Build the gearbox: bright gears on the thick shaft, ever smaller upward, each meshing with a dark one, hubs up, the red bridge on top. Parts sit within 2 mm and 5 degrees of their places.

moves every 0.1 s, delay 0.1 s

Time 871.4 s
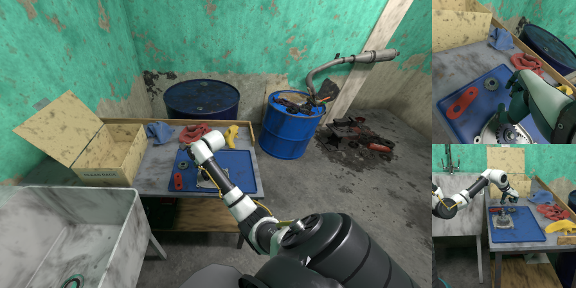C542 R473652385479597491464501593022t517521607i517573608m507543574r490541566l479539559e529630299 E461541

R472523517500512502500t500502499i500499499r500500499l500500499
R480519512501509502500t500499500i500502500m499500500r499500500
R490511506501506501500t500496501i500504501m500500501r500500501l500500501
hold
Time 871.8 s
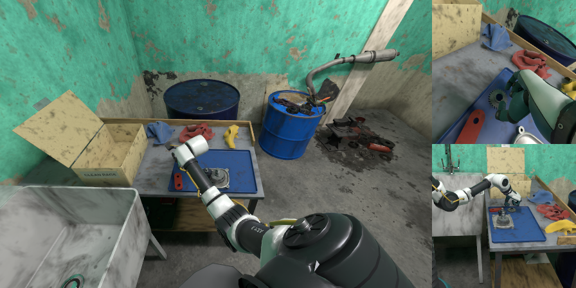C542 R461662392475597494480501598017t517524606i517570607m506543573r490540565l478539559e514627300 E461541

R500498499m500500501
Rt500499500
hold
hold
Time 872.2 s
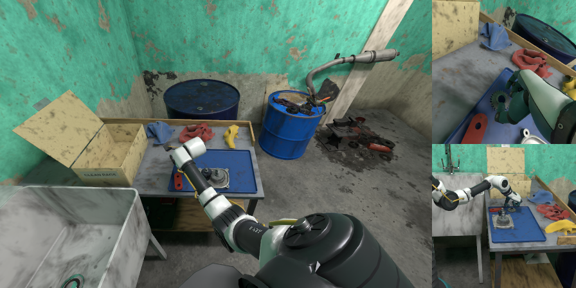C542 R460663393474597495483500598023t517521606i517573608m506543574r490540566l478539560e513627300 E461541

hold
R500504499
R500510498500499500500
R501513498
R500511498
R500507499
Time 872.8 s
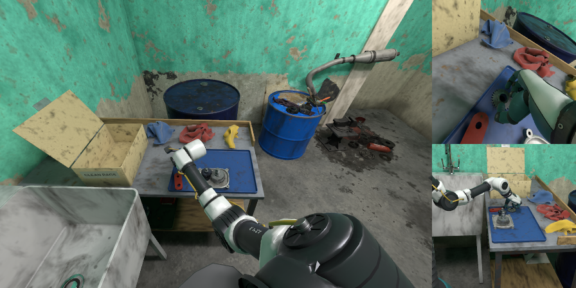C542 R460667393474597495482500598023t517521606i517573608m506543574r490540566l478539560e513627299 E461541

R500504498
R500501499
hold
Ri499500500
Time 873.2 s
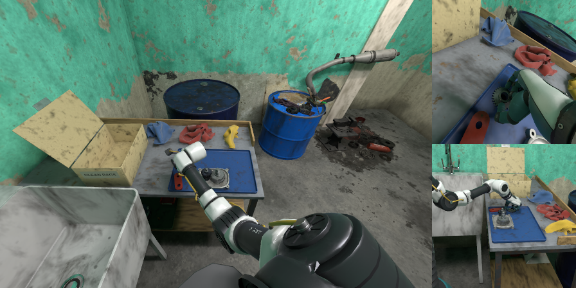C542 R460669393474596495482500598023t517521606i517573607m506543574r490540566l478539560e513627299 E461541

Rt500505500i500495500
hold
hold
Ri500495500
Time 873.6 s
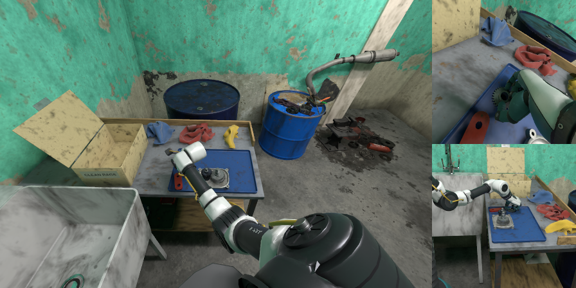C542 R460669393474596495482500598017t517524606i517569607m506543574r490540566l478539560e513627300 E461541

hold
Rt500497500i501495500
Ri501495500
Rt500499500i500499500
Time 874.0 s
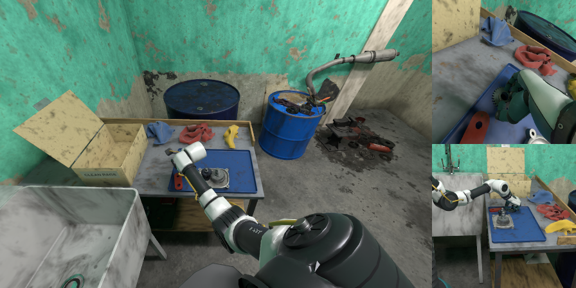C542 R460669393474596495482500598015t517524606i518565608m506543574r490540566l478539560e513627300 E461541

Rt500505500i500498499m500500499r500500499l501500499
Rt500510498i500495497m500500497r500500497l501500497
Rt500512497i501491496
Rm500500497r500500497
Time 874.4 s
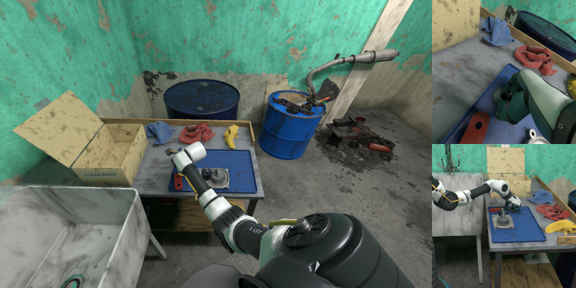C542 R460669393474597495482500598013t517526606i518565608m506543572r490540564l479539558e513627300 E461541

Rt500511497i502488495m500500497r500500497l501500498
Rm500500497l501501498
Rm500500497r500500497l501501498
Rm500500497r500500497l500500498
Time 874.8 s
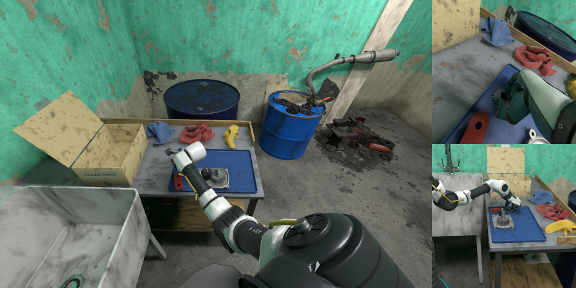C542 R460669393474596495482500598012t517527607i517565608m506543569r490540561l479540555e513627300 E461541

R501493498
R502481497m500500497r500501497l500500498
R509465494t500508496i502489495m500500497l500501498
R520454489t500510495i502488494
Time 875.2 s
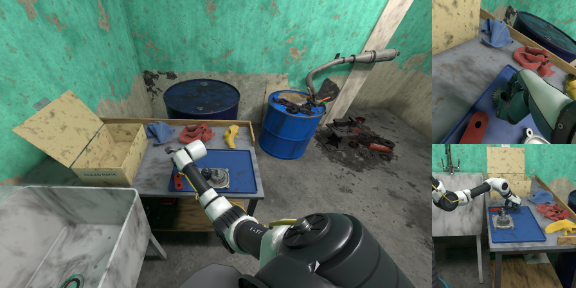C542 R461665392474597495482500598012t517527607i517565608m506543566r490541558l479540553e514627299 E461541

R533454484500501500500t500508496i502489495m500501498r499501499l500501499
R543460480t500509495i502488494l500501499
R550471476500501500500t501510495r499501499
R552479475m500501499r500501499
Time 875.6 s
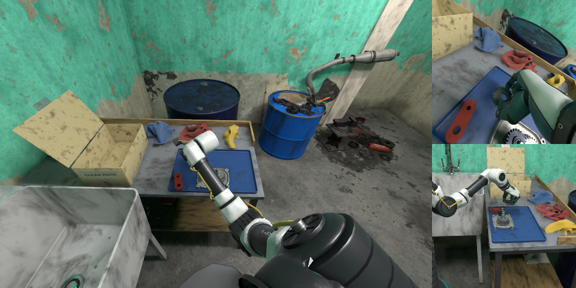C542 R474649386474597496483500599013t517527607i517565609m506544563r490542557l478541551e525630298 E461541

R554486474
R555492474
R548499475499501500500
R535506481
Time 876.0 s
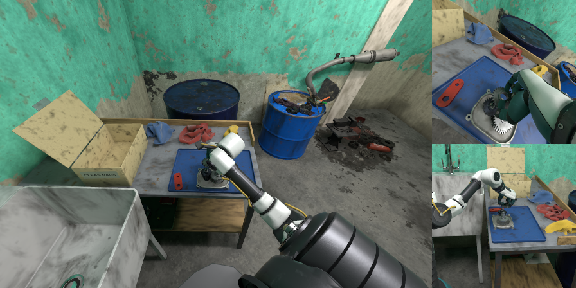C542 R496645377474597496483500599013t518527607i517565609m506545562r490542556l478541551e556627296 E461541

R521507488
R508504494
hold
hold
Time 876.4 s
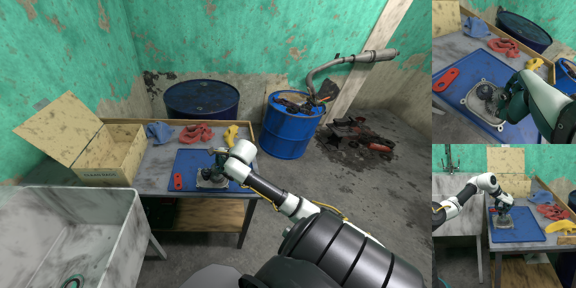C542 R503648373474596496484500599013t518527607i517565609m506545562r490542556l478541551e575618294 E461541

R499498500
hold
hold
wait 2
R499499500500502499500
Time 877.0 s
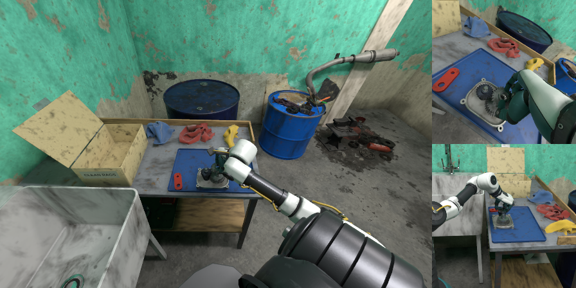C542 R503648373474596496484500599013t518527607i517565609m506545562r490542556l478541551e575618294 E461541

R499501500500504500500
R499507500
R499512499
R499515499
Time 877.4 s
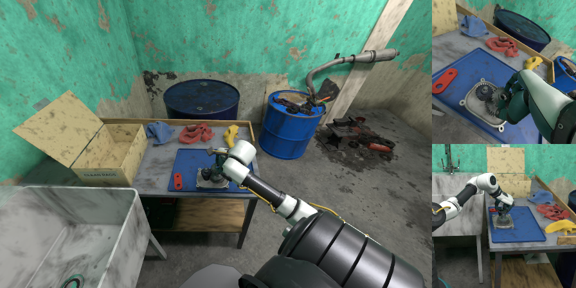C542 R503649373474596496488500599013t518527607i517565609m506545562r490542556l478541551e573621293 E461541

R499514499
R499511500
R500509500
Rt499510495r500501500
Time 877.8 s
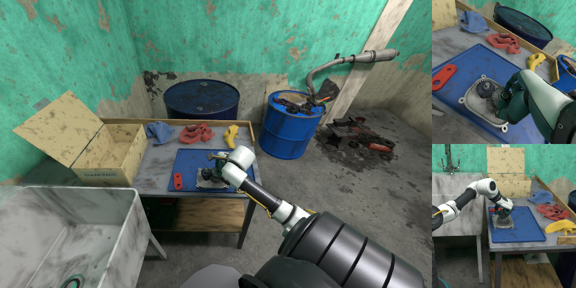C542 R503655373474596496488501599013t518527607i517565609m506545562r490542556l478541551e571624290 E461541

hold
hold
R499499500t499507497i502490495
Rt500503499i501497499
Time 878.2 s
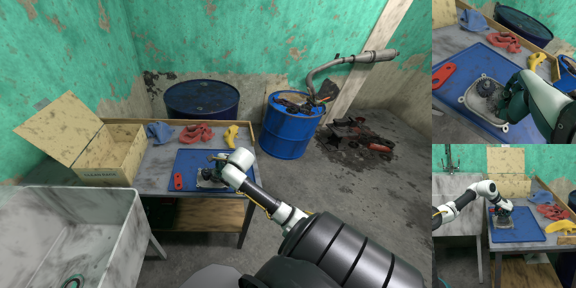C542 R503656373474596497488500599013t518527607i517565608m506545562r490543556l478541551e570624289 E461541

Rt500499500i500501500
Rt500496501i500503500
Rt499494500i499505500
R499499499t499493499i499508499m500499505r500498503l500500503
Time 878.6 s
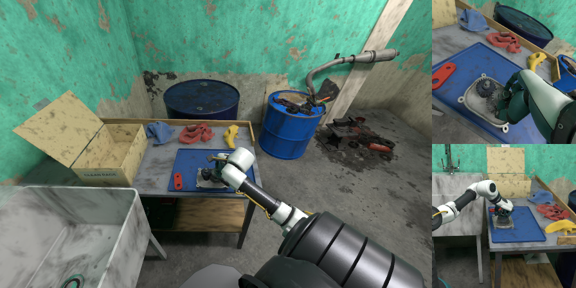C542 R503657373474596497488500599016t518525607i517567609m506545562r490543556l478541551e570624289 E461541

Rt498494499i499505499m500498507r500499503l500499503
Rt499500499m500499508r500498506l501498506
R499497499500500499500m500500507r500499504l500499504
R498486499500497498500t500503500m500500505l500500503
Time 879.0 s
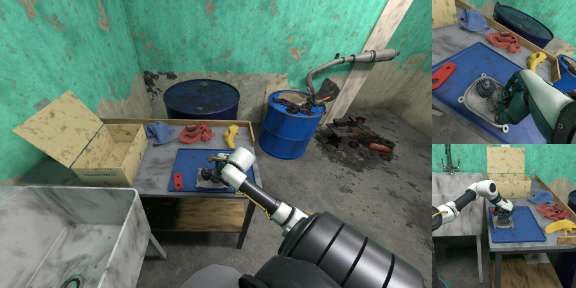C542 R503657373474596496488500599024t516519606i517573608m506544570r490541561l479540555e570624289 E461541

R496474499501493498500r500500502l500500502
R489467498501487497500r500500502
R481470496501484495500m500500501
R471479493502482494500r500500502l500500501
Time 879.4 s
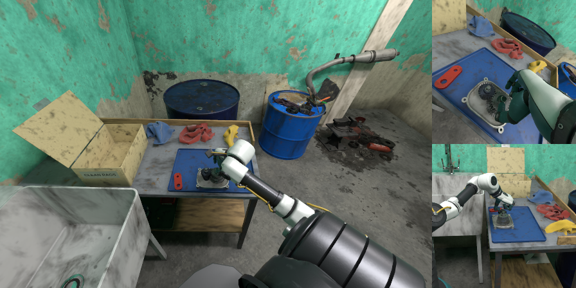C542 R500648372478597495476500597021t516522606i517573608m506543574r490541564l478540558e572621293 E461541

R464491491502482495500r500500502
R461500491502481495500
R462505491502481495500l501499501
R463509491503481495500
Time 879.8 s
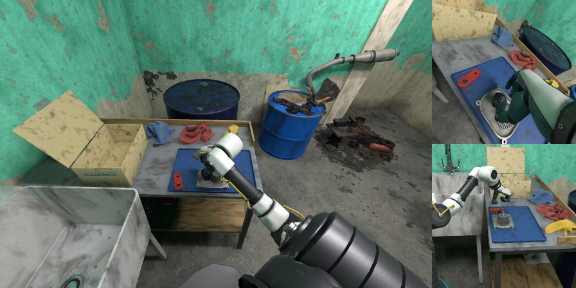C542 R487645369487599493453500588021t517522606i517573608m506543574r490541566l478540559e555629295 E461541

R464512491503482496500
R464514491504482496500
R465515491504482496500
R466516491504481496500
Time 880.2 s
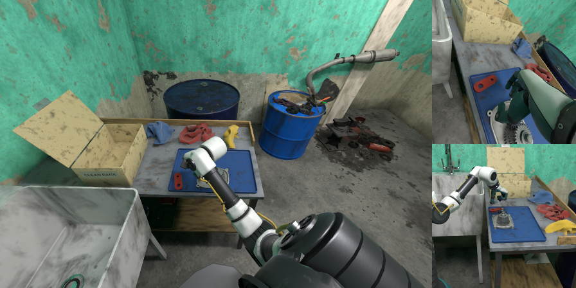C542 R474650366494600494432500573021t517522606i517573608m506543574r490541566l479539560e535634291 E461541

R468517492504482496500
R472518493504485497500
R477516494504488498500
R487510495502493499500
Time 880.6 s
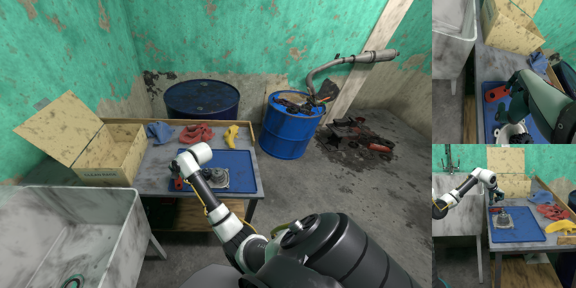C542 R462658364500600499417501556021t517522606i517573608m506543574r490541566l479539560e521634288 E461541

R495503497501497500500
hold
hold
hold
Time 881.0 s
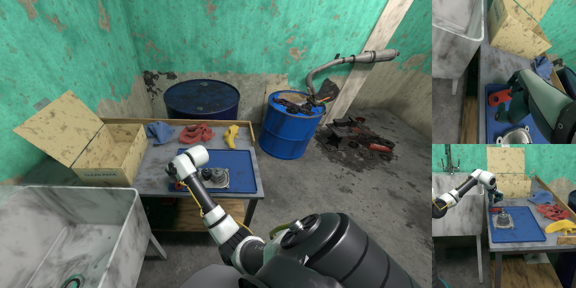C542 R460660363501600500415500552021t517522606i517573608m506543574r490541566l479539560e518634286 E461541

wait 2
Rt504502501i500503502m500500501
Rt526515503i500518508m500499515r500499507l500500501
Rt544534496i502543506m498529545r498507532l500500514
Rt547553483i504561491m497581544r493547553l492521540
Rt525561470i507548485m499603516r491592535l481563538
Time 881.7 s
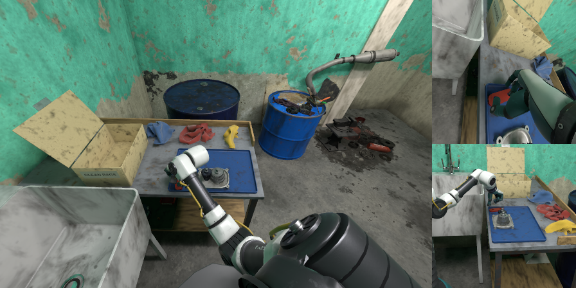C542 R460660363500600500415500552019t540534610i516591616m506544593r491539575l479538563e518634286 E461541

Rt498554468i508525487m501580488r491593504l480582511
Ri507509493m501536481r499562479l487561491
Rt489513492i503500501m500508493r501523483l496523488
Rt496495506i495478517m499479513r502498501l501502498
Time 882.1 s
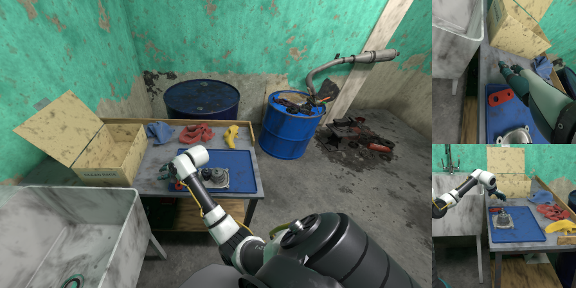C542 R460660363501600500415500552028t563600575i525639601m504646609r480636606l459614594e518634286 E461541

Rt495479513i491446528m499431515r503457519l502483509
Rt485465513i492421522m501403483r506412503l511442507
Rt472456504i497432508m503421455r507411465l517426480
Rt470461494i499460499m502462453r505442447l514442459
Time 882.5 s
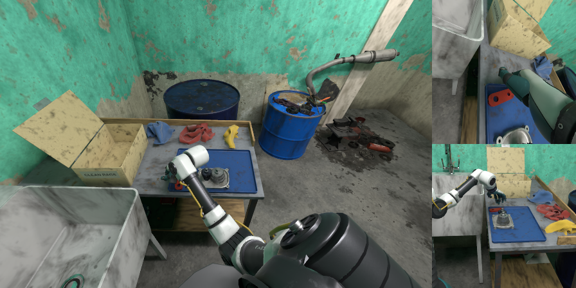C542 R460660363500600500415500552000t552585587i517593627m504582622r485598620l463596601e518634286 E461541

Rt479473495m501492476l510477464
Rt490488496i500496499m500499492l504497485
Ri501496499r500500496l501500495
R500501499t498498499l500500496
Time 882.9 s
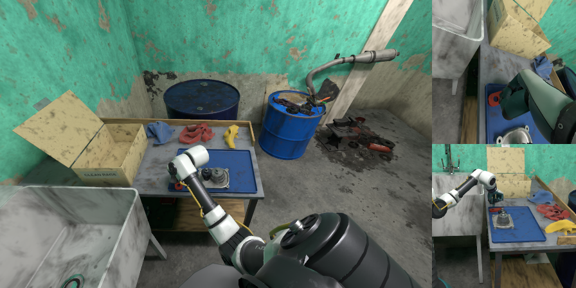C542 R460660363500600500415500552000t524546583i517552626m506544576r490540568l478539564e518634286 E461541

R500505498t498498499
R501509498
R501510498t499500498
R500509498500501501500t499500499
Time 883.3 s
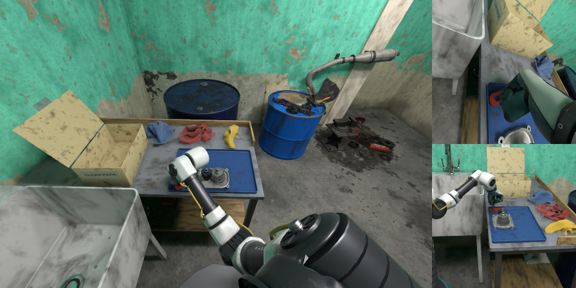C542 R460662363501600500415501552000t522544581i517548625m506544574r490540566l478539560e519635286 E461541

R500507498
R500505499500500500500
hold
hold
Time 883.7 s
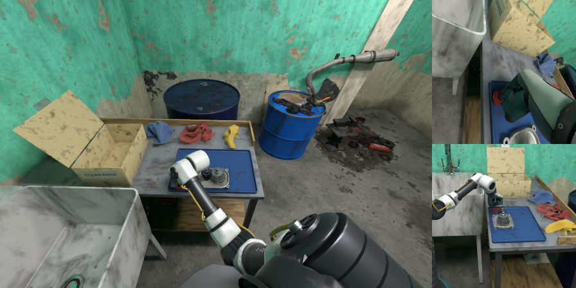C542 R460666363500600500415500553000t521544580i517548625m506544574r490540566l478539560e519635285 E461541

hold
R501498504500503500500
R503498510500506500500
R507498517500510500500
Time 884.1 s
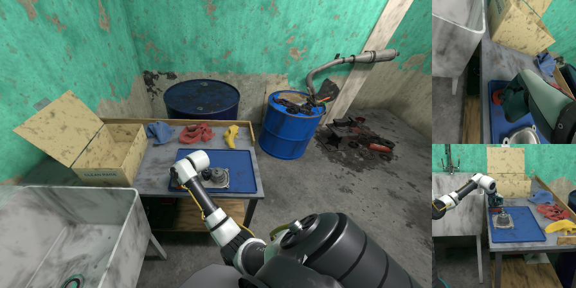C542 R460666364500600500416500554000t521544580i518547624m506544574r490540566l478539560e519635285 E461541

R512498522500514500500
R516499525500516500500i499501500
R519498526501517500500
R519498526501518500500
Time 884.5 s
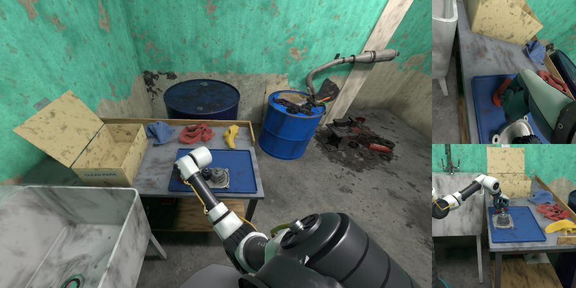C542 R465666373500600499428501569000t521544580i517547624m506544574r490540566l478539560e521634289 E461541

R517498526501518500500
R513498526500516500500i500502501
R511498524500514500500
R508498518500511500500
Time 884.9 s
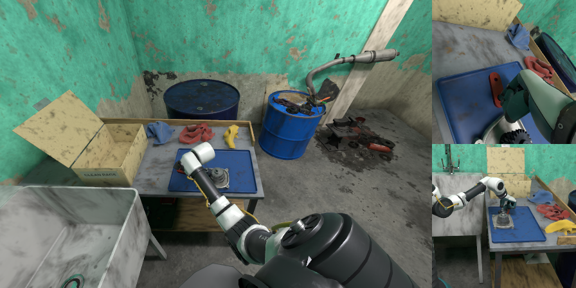C542 R472666384499600499446500584000t521544580i518546624m506544574r490540566l478539560e522632294 E461541

R505499512501508500500
R502497505
R501494501
R500486499500500499500
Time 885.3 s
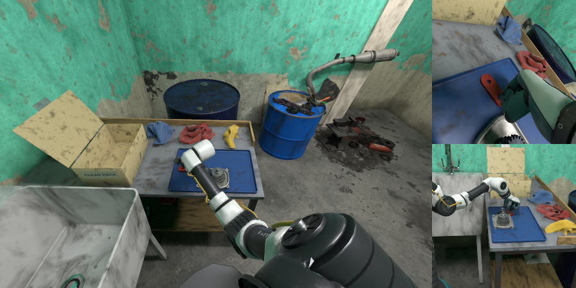C542 R474666388499600500454500589000t521544580i518547624m506544574r490540566l478539560e522630297 E461541

R500481499
R499484499
hold
hold
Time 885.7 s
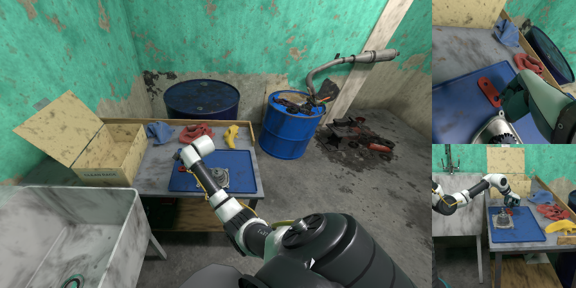C542 R474660389500600500454500589000t521544580i518548624m506544574r490540566l478539560e521630298 E461541

R500498498
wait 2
Rt500501502i499503501
Rt499498518i498517504
Rt497481538i497537504
Rt495458541i498547500l501500500
